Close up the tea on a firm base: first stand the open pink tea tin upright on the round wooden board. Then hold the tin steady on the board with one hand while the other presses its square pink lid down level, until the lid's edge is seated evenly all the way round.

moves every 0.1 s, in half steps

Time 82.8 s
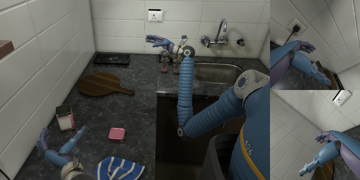C535 R521614543404483478478498597116t515473639i523611642m506611642r489611637e579731470 L436631372497495600599490503116t515527639i523389642m506389642r489389637e520655216

R502496499 L502496499
R502490499e508498500 L502490499e502516508
R504476499e520486505 L504474499e507534519
R506460498e529470506 L504458499e514540529
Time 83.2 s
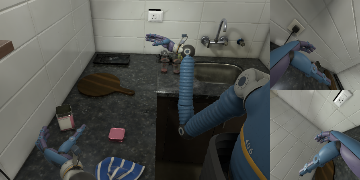C535 R521611543404483478478498597116t515473639i523611642m506611642r489611637e580730471 L436628373497495600599490503116t515527639i523389642m506389642r489389637e520658217

R504448499501500502500e529458506 L504446499501500502500e516534535
R501440498e524454510 L502440499e513530540
R501446498e519456507 L501448498e513524538
R502454499e517458501 L502456499e514516536
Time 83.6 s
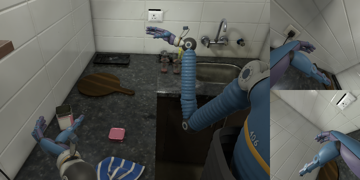C535 R521600543404482477478498597116t515473639i523611642m506611642r489611637e585720474 L436616372497495600600491503116t515527639i523389642m506389642r489388637e523663224

R502458499e518460499 L502458499e515516537
R501458498e519460501 L501458498e516522543
R501466498e521466494 L501470498e520530548
Re522478490 L502484499e522538548
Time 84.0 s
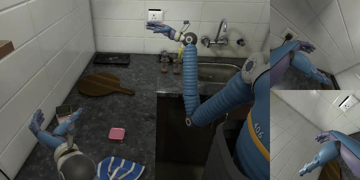C535 R521593543404482478478498597116t515473639i523611642m506611642r489611637e590712474 L436609372497495600600491503116t515527639i523389642m506389642r489388637e526667232

R501494498499500498500 Le514530534
hold
hold
hold
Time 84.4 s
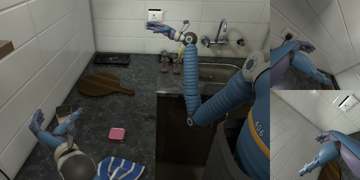C535 R521594543404483478478498597116t515473639i523611642m506611642r489611637e592711474 L436610373497495600600491503116t515527639i523389642m506389642r489388637e528671236

L501494498
Le496490495
Le491466474
Le486444458
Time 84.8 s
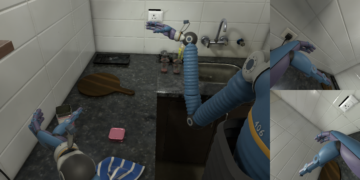C535 R521593543404483478478498597116t515473639i523611642m506611642r489611637e592711474 L436610373497495600600491503116t515527639i523389642m506389642r489388637e527668234

Le485434454
Le486434458
Le487434460
Le486438466
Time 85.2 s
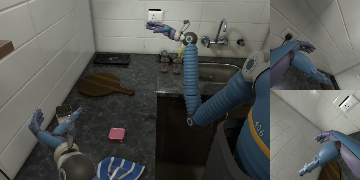C535 R521593543404483478478498597116t515473639i523611642m506611642r489611637e592711474 L436610373497494600600491503116t515527639i523389642m506389642r489388637e525655225

Le489446474
hold
hold
hold
hold
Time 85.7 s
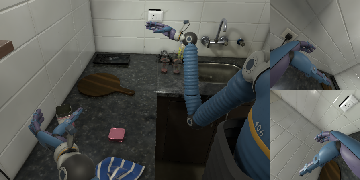C535 R521593543404483478478498597116t515473639i523611642m506611642r489611637e592711474 L436610372497495600600491503116t515527639i523389642m506389642r489388637e524648222

L502498499499500498500
L500506506497498497500e493494504
L494526522492496494500e485496514
L485552544487494491500e474500534
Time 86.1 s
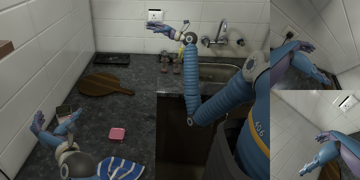C535 R521593543404483478478498597116t515473639i523611642m506611642r489611637e592711474 L435614376495499600599488505116t515527639i523389642m506389642r489388637e522647223

L477578567480490487500e461500553
L475598582473484485500e451496568
L473612589468478484500e446494580
L473612589466474489500e442486589
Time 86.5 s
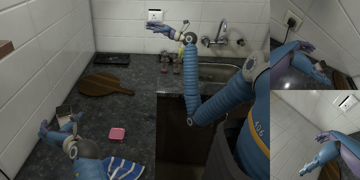C535 R521593543404483478478498597116t515473639i523611642m506611642r489611637e591711474 L428637393484518597596479520116t515527639i523389642m506389642r489388637e513647236

L476608584465470493500e440478596
L479596574466468499500e442474597
L482578561469466507500e448474598
L486558547474468511500e456472589
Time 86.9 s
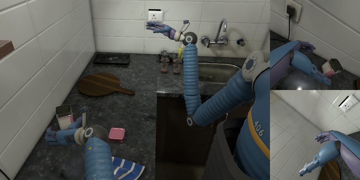C535 R521593543404483478478498597116t515473639i523611642m506611642r489611637e591711474 L422658407463539584588487545116t515527639i523389642m506389642r489388637e502642255

L489538536481472514500e465472576
L492522525485478514500e474478561
L497510518491486511500e482486547
L500502506495492505500e489492528
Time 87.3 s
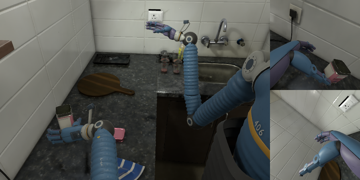C535 R521593543404483478478498597116t515473639i523611642m506611642r489611637e591711474 L419663412448542575582499557116t515527639i523389642m506389642r489388637e496638267

hold
hold
L502496499
hold
hold
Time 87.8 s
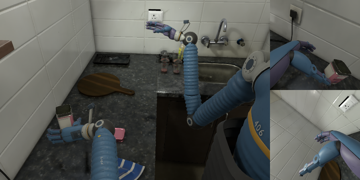C535 R521593543404483478478498597116t515473639i523611642m506611642r489611637e591711474 L419663412448542574582500558116t515527639i523389642m506389642r489388637e495637268

hold
hold
L505492495
hold
L503494495
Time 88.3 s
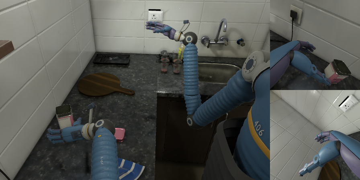C535 R521593543404483478478498597116t515473639i523611642m506611642r489611637e591711474 L419662412448542574582500558116t515527639i523389642m506389642r489388637e495637267

hold
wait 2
R501494496
R496490493502498501500
R487484485502496501500 L501496498
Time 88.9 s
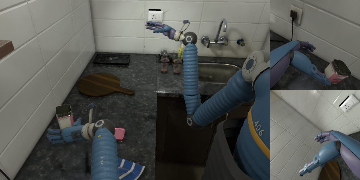C535 R520593543404483477477498597116t515473639i523611642m506611642r489611637e591711474 L419663411448542574582500558116t515527639i523389642m506389642r489388637e495637267

R476476475502492501500
R466468466504488499500
R454460455506486498500
R449452444506484500500
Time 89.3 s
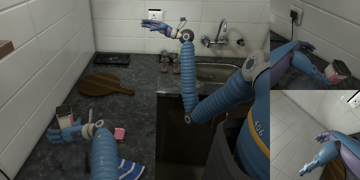C535 R513587536406484469470495595116t515473639i523611642m506611642r489612637e587708478 L419663411448542574582500558116t515527639i523389642m506389642r489388637e495637267

R442446433508480500500
R437440422510476497500
R431438411511476495500
R430438399511474495500e462456542
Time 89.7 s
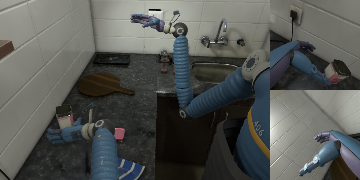C535 R500577520412488454455490589116t515473639i523611642m506611642r489612637e579701485 L419663411448542574582500558116t515527639i523389642m506389642r489388637e495637267

R429438389513472494500e463452546
R431440380516472491500e462446548
R435446373518472489500e458440549
R440454367519472486500e460436551
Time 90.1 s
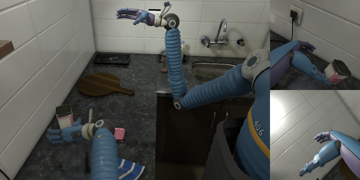C535 R486566494422499437438484577116t515473639i523611642m506611642r489612637e571689495 L419662411448542574582500558116t515527639i523389642m506389642r489388637e495637267

R445464362520472484500e462432550
R449474363522474481500e465428551
R456486365522476481500e468426550
R461498368521480479500e472426547
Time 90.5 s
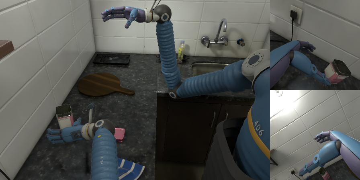C535 R475562465437518425423483561116t515473639i523611642m506611642r489612637e563674505 L419663411448542574582500558116t515527639i523389642m506389642r489388637e495637267

R464506373519484478500e473424543
R468514378517486479500e475424538
R472524385514490477500e479428535
R477534394512494478500e483430534
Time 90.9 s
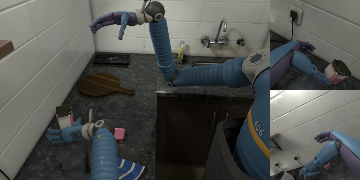C535 R469567440448537423415489551116t515473639i523611642m506611642r489612637e557658514 L419663411448542574582500558116t515527639i523389642m506389642r489388637e495637267

R481542403512496478500e486432531
R484550415512498478500e490434530
R486554427512502478500e492434529
R488560441511504478500e497436528
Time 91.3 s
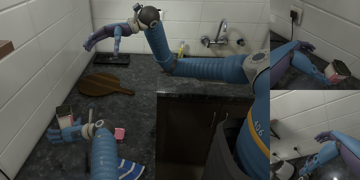C535 R466578422456551426413498550116t515473639i523611642m506611642r489612637e554643520 L419662411448542574582500558116t515527639i523389642m506389642r489388637e495637267

R489564453511506480500e501440527
R493564467511508480500e506442527
R495566476512510482500e507446525
R496564487510510483500e508450521
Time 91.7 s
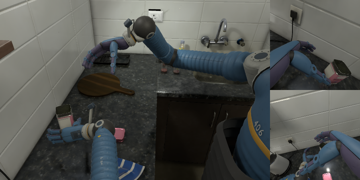C535 R464593416460562433417506555116t515473639i523611642m506611642r489612637e554630525 L419663411448542574582500558116t515527639i523389642m506389642r489388637e495637267

R498564494510510483500e510456520
R500560500510512485500e509458518
R502556506509512487500e511462516
R502548508507512490500e510468514
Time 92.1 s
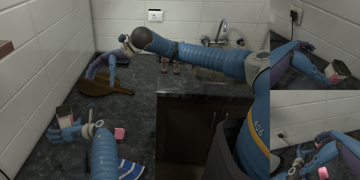C535 R463607416462571440422511562116t515473639i523611642m506611642r489612637e556621529 L419662411448542574582500558116t515527639i523389642m506389642r489388637e495637267

R501544512507510490500e510472512
R501538512506510490500e507476509
R503532512504508493500e508480508
R505526509505506495500e508486508
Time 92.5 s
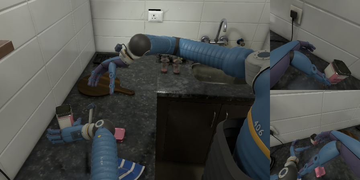C535 R463617419463575446428513568116t515473639i523611642m506611642r489612637e558616532 L419663411448542574582500558116t515527639i523389642m506389642r489388637e495637267

R505518509503506495500e505488505
R504512505503504497500e503494503
R502504501
hold
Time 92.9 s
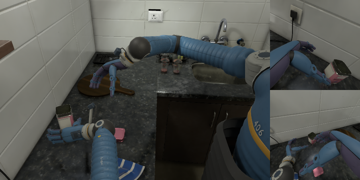C535 R463620421463577448430513570116t515473639i523611642m506611642r489612637e559614533 L419663411448542574582500558116t515527639i523389642m506389642r489388637e495637267

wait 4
R503494495
R505494495
hold
hold
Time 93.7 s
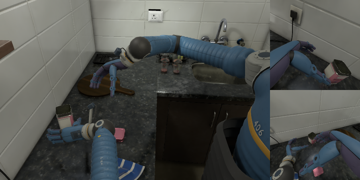C535 R464620421463577448430513570116t515473639i523611642m506611642r489612637e559614533 L419663411448542574582500558116t515527639i523389642m506389642r489388637e495637267

R506510500502496499500t500501500i500499500m500499500r500499500
R509526504506490498500t500504502i500496500m500496500r500496500
R515548508512482499500t500507502i500493500m500492500r500492500
R517564510515476500500t500509502i500495500m500495500r500495500
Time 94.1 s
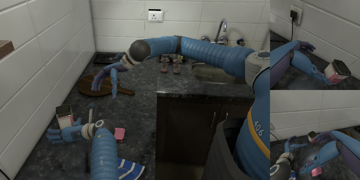C535 R465626422467580449425511566115t515477640i523607642m506607642r490607637e563615534 L419663411448542574582500558116t515527639i523389642m506389642r489388637e495637267

R522576512516474500500i500495500m500495500r500495500e543516519
R524578512517472501500i500499500m500499500r500496500e545510521
R524580512519470501500t500508502i500495501m500497500
R522582512518470499500t500499500i500499500m500499500r500499500
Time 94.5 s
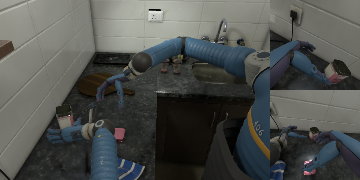C535 R470643425476586454413503550103t515484641i523602642m506603642r490601637e572618539 L419663411448542574582500558116t515527639i523389642m506389642r489388637e495637267

R522582512518472499500t500501500r500499500
R522580512516472500500t500505501i500497500m500498500
R522578511516472500500t500513502i500493500m500496500
R520572511516474500500t500497499i500499500m500498500e523508508
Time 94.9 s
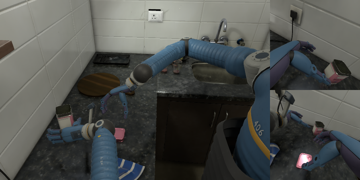C535 R475661429486591461405498531093t515491643i523598643m506600642r490601637e578621541 L419663411448542574582500558116t515527639i523389642m506389642r489388637e495637267

R517556508513480501500e516502506
R514538504509486502500m500501500
R508518500
R504504499502498499500t500499500
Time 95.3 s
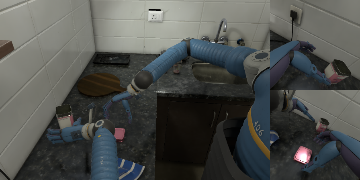C535 R477671431489594467402496520101t515483641i523600642m506600642r490601637e581622542 L419663411448542574582500558116t515527639i523389642m506389642r489388637e495637267

hold
hold
hold
R499512490
R495532481
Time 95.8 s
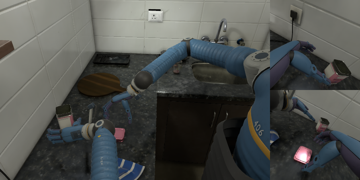C535 R477672430490594467402496520102t515483641i523600642m506600642r490601637e581622542 L419662411448542574582500558116t515527639i523389642m506389642r489388637e495637267

R491550476
R491556476
R495556483
R499550490501502502500
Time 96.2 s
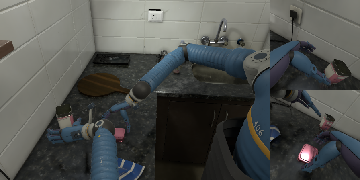C535 R475684426490594467402497520102t515483641i523600642m506600642r490601637e577629539 L419663411448542574582500558116t515527639i523389642m506389642r489388637e495637267

R501538496
R503524497e496508495
R501510498
hold
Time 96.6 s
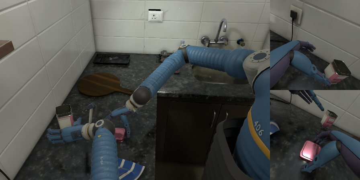C535 R475690426489594467402495521102t515483641i523600642m506600642r490600637e577632538 L419662411448542574582500558116t515527639i523389642m506389642r489388637e495637267

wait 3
Rr499501501
Rt499500500
L502496499
hold
Rr499502500
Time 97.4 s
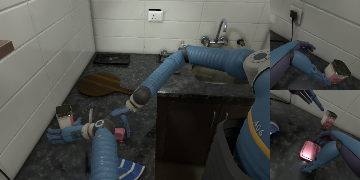C535 R475690426488594467402495521102t515483641i523600642m506600642r490600637e577632538 L419663412448542574582500558116t515527639i523389642m506389642r489388637e495637267

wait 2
Rt499501501
R501498498t499503500i500499500m500498500r499499500
Rt500505501i500495500m500495500r500495500
Rt500506502i500492500m500491500r500491500
Rt500512501i500490500m500490500r500488500
Rt500511500i500490500m500489500r500488500
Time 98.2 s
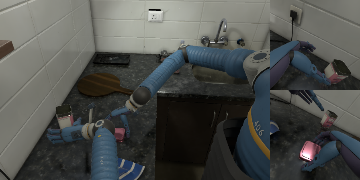C535 R475690426489594467402496521091t515485642i523592642m506591642r490593637e577631538 L419663412448542574582500558116t515527639i523389642m506389642r489388637e495637267

Ri500495500m500495500r500495500
Rt499507500i500495500m500496500r500496500
Rt499504502i500499500m500499500r500495500
Rt500507500i500498500
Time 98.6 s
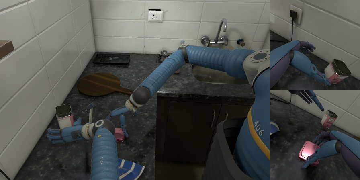C535 R475690426489594467402496521083t515489641i523586642m506587642r490586637e577631538 L419663412448542574582500558116t515527639i523389642m506389642r489388637e495637267

Ri500497500r499500500
Rt501507500r499500500
hold
R501500498500500500500
hold
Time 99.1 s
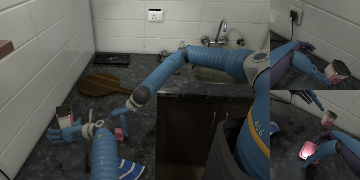C535 R475690426489594467402496521083t516489641i523586642m506588642r490586637e577631538 L419662412448542574582500558116t515527639i523389642m506389642r489388637e495637267

hold
R501498498t500503504i500499500m500499500
Rt499500500i500500501m500500501
R501496498t500499499i500501500m500501500r500501500
Rt500502500i500499499m500499499r500500501
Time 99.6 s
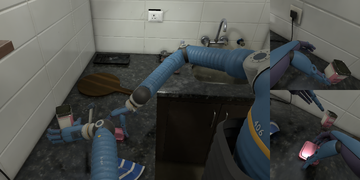C535 R475690426489594467402496521086t515487641i523587643m506588643r489587637e577631538 L419663412448542574582500558116t515527639i523389642m506389642r489388637e495637267

Rt500509504i500496499m500498499
Rr500499500
Ri500496500m500497500
Ri499495500r500498500
Rr500498500
hold
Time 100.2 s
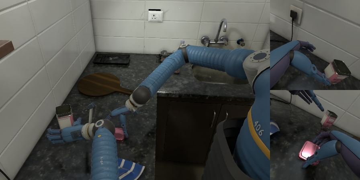C535 R475690426489594467402496521082t515490643i523586642m506587642r489586637e577631538 L419663412448542574582500558116t515527639i523389642m506389642r489388637e495637267

hold
R503480497
R501460498
R500444508
R500442523
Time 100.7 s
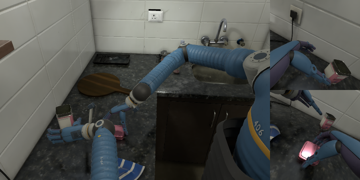C535 R475683426489594467402496521082t515490643i523586642m506587642r489586637e577629539 L419663412448542574582500558116t515527639i523389642m506389642r489388637e495637267

R500442552500502500500
R499446577
R497446592500502500500e559446531
R496444597500502500500 L502496499
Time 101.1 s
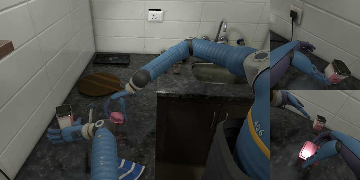C535 R474672441489594467403496522082t515490643i523586642m506587642r489586637e587620545 L419662412448542574582500558116t515527639i523389642m506389642r489388637e495637267

R495444599500504500500
R495446599 L501496498
R495448599500504500500
R493452600
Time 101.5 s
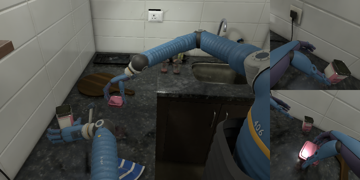C535 R472662462488594467403496524082t515490643i523586642m506587642r489586637e600611549 L419662412448542574582500558116t515527639i523389642m506389642r489388637e495637267

R491456602
R490460605500504500500
R486466606
R484470606502504501500
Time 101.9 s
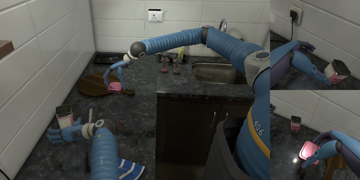C535 R469654484487594467404496526082t515490643i523586642m506587642r489586637e610606552 L419662412448542574582500558116t515527639i523389642m506389642r489388637e495637267

R484476606
R482478607500504500500e513486503 L502498499t500499501i500502500m500502500r500502500
R480484607500504500500 L497506511t500496502i500505500m500505500r500505500e504526522
R478488608 L492518525t500493502i500508500m500508500r500508500e511554539
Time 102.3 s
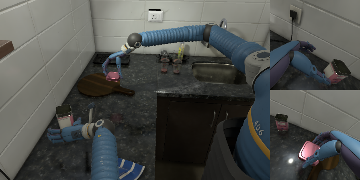C535 R465650507486594467404496528082t515490643i523586642m506587642r489586637e614603552 L419663413448542574582500558116t515525639i523391642m506391642r490391637e496639268

R478492608502504499500 L487532541t500492502i500505500m500505500r500505500e520578557
R478492608 L481540551t500496501i500505500m500505500r500505500e526592572
R478490608501504502500 L482540555501500502500t500496501i500501500m500501500r500504500e526582578
R478492606501504502500 L484538552t499501500i500503500m500503500
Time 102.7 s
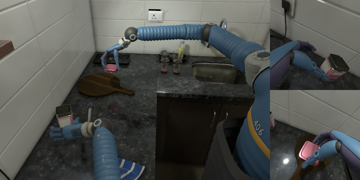C535 R459650531486594468405496530082t515490643i523586642m506587642r489586637e613603552 L415672423448543574582500557106t515519641i523398642m506398642r490398637e500655281

R478488606 L484528552
R478490606502504499500 L483526550
R479492603 L483524550e499506569
R481492597502504501500 L483522550t500499500e499500569
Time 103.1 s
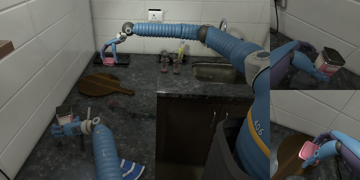C535 R454649553486594468405497532082t515490643i523586642m506587642r489586637e607604551 L411678434448542574582500557104t514519641i523400642m506399642r490399637e501659293

R484492575 L485516544t501498500e499500565
R490492553 L491514534e503502553
R497492526 L497506518
R500492506500502500500
